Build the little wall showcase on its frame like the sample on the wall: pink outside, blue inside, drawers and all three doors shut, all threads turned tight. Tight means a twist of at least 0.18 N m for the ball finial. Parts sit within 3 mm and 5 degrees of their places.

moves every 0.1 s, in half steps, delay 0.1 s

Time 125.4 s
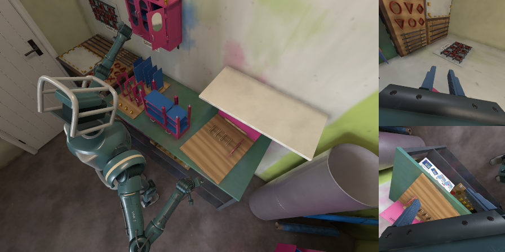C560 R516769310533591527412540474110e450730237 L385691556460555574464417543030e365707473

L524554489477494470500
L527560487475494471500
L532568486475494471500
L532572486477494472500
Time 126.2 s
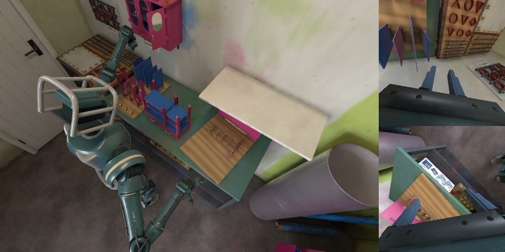C560 R516769310533591527412540474110e450730237 L397718550485587547432457560030e372711472

L536572485475492471500
L536572485475494471500
L533570485477494472500
L530568487479494476500
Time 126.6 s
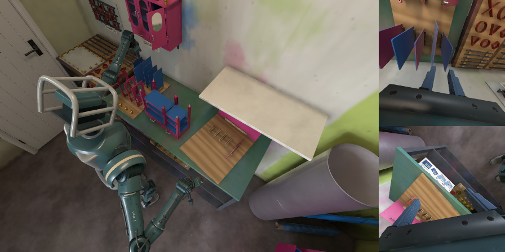C560 R516769310533591527412540474110e450730237 L406736547505596527422486561030e375716470

L523558494486496483500
L514546503494498492500
L505526504
hold
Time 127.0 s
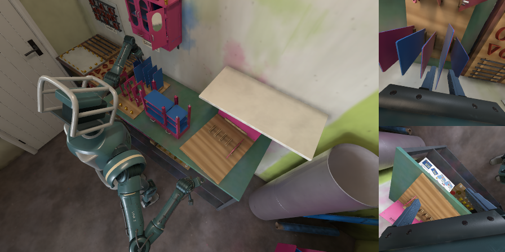C560 R516769310533591527412540474110e450730237 L409746546512597521420497560030e376719469

hold
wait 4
L498500501
hold
hold
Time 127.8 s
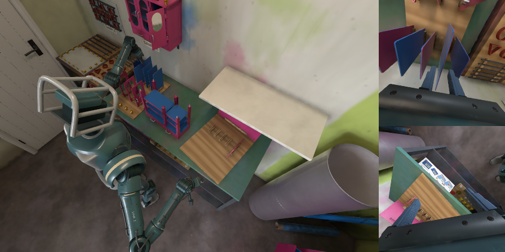C560 R516769310533591527412540474110e450730237 L409746546512597521420497560030e376719469

hold
L499514503500502500500
L498528504
L501536504
L504536507
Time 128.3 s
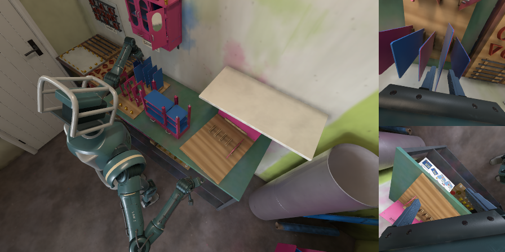C560 R516769309533591527412540474110e450730237 L408749547512597521421497561030e376720469

L504532507
L503526505
L502516503
hold
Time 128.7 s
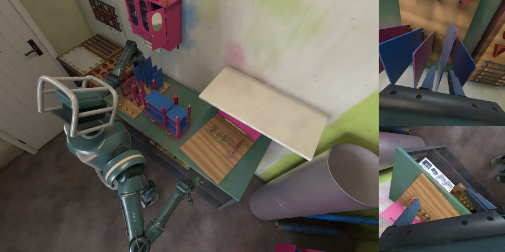C560 R516769310533591527412540474110e450730237 L409755548512597521421497561030e376721468

hold
L500498500499500498470
hold
L500500500500500500500
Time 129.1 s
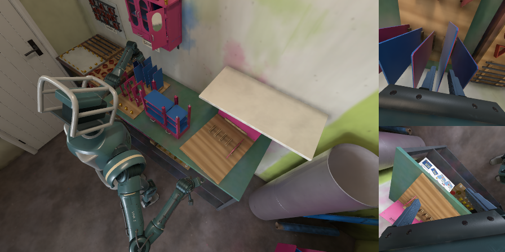C560 R516769310533591527412540474110e450730237 L409756548513597521421497561026e376721468

L500500500
hold
hold
hold
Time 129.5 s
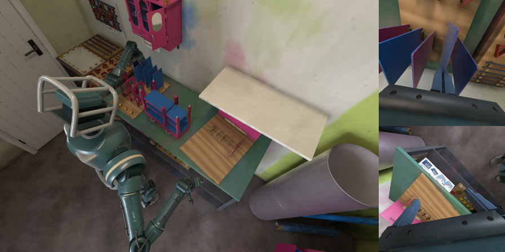C560 R516769310533591527412540474110e450730237 L409756548513597521421497561003e376721468

hold
L500476500
L499450498
L496426498
L493416493499500498500
